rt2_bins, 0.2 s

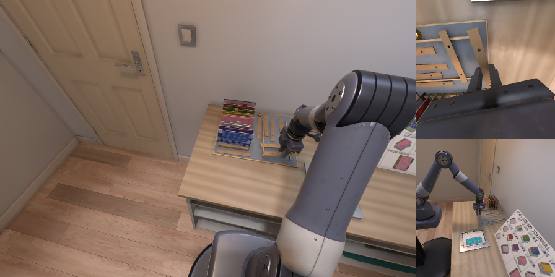R 532 -53 84, 0 5 -100, -97 -25 -1, 19. Base. Camera 16 170 731, 62 14 -77, 22 -97 0

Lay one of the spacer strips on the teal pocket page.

0 121 116 131 126 128 157 255 128 128 128
